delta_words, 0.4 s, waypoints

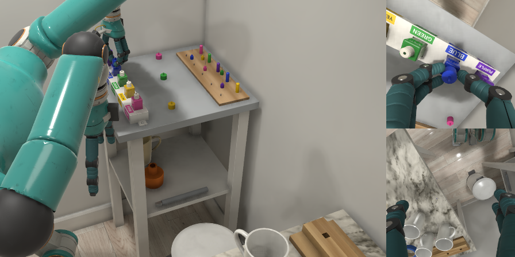R -170 606 691, 0 100 0, 0 0 100, 126, tips 0 -75 146, 12 74 147, -12 74 147. L -243 760 1376, 0 100 0, -76 0 65, 18, tips 0 18 145, 12 -16 146, -12 -17 146. Base. Camera 847, 1 60 80, 100 -2 0

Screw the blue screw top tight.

R right 0 L left 1 near 1 ccw 34 open 6t500502500i500497500m500498500 B500500500
